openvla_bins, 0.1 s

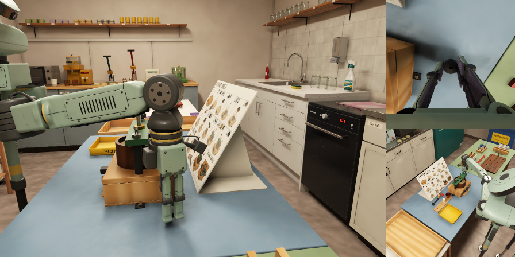R -50 168 561, 2 97 24, 41 21 -89, 30. Base. Camera 337, -1 -97 -25

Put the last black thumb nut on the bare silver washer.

127 118 126 128 109 123 51 128 128 128
